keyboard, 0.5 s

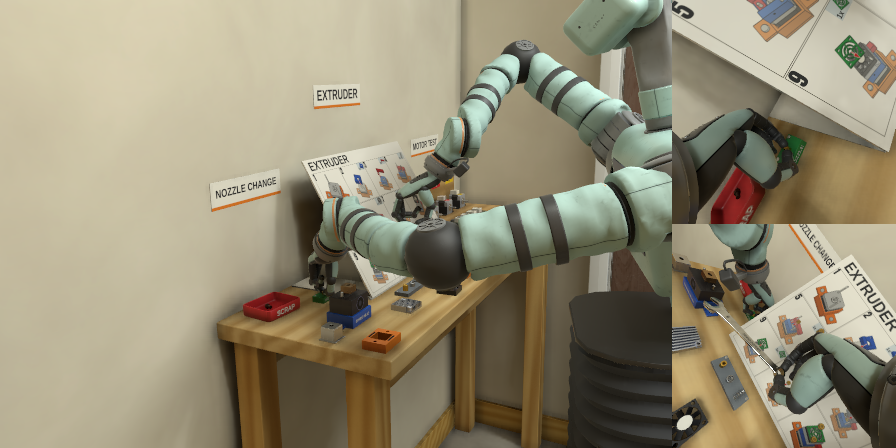R 145 282 1196, 1 100 0, -98 1 19, 0, tips 15 29 91, 15 49 92, 5 29 64. L -41 394 1124, -2 100 4, 52 5 -85, 0, tips 14 -30 90, 15 -47 92, 5 -32 59. Base. Camera 404, -1 22 98, 100 4 0

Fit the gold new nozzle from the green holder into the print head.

L> a1 r3
